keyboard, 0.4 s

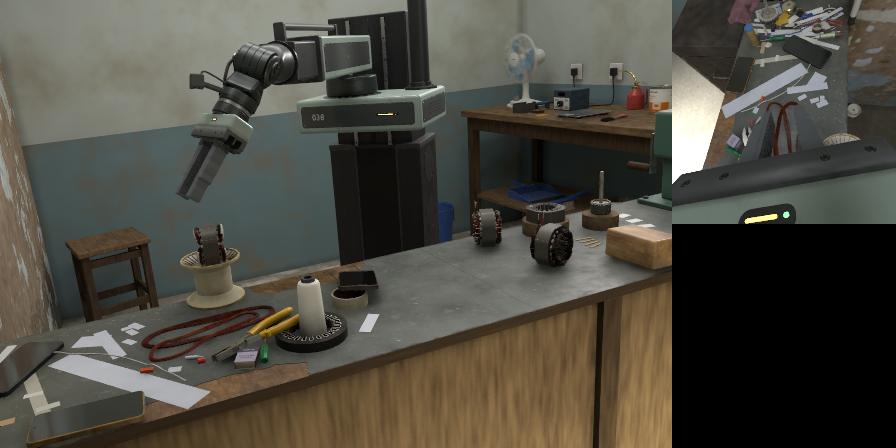R -268 210 1005, -49 76 -42, -66 0 76, 28. Camera 454, -2 28 96, 100 9 0

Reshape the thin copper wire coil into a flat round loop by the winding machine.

> f41
